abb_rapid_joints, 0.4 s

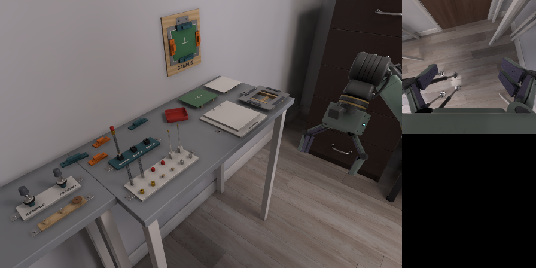R joints 56 94 -49 147 -56 78 17, 426 178 112, -1 50 -86, 99 -13 -9, 120. Torso joints 608. Base. Camera 288 747 567, 59 -56 -58, -71 -71 -3
MoveAbsJ [55.8,93.6,-48.9,146.6,-56.1,78.0,17.1], vmax, fine, tool0;
g_MoveTo 119.9;
Set_torso [608.0];
Set_base [0.0,0.0,0.0];

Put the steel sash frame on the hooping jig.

MoveAbsJ [55.6,93.7,-49.1,146.5,-56.3,77.9,17.2], vmax, fine, tool0;
Set_base [-6.5,-39.2,-0.1];
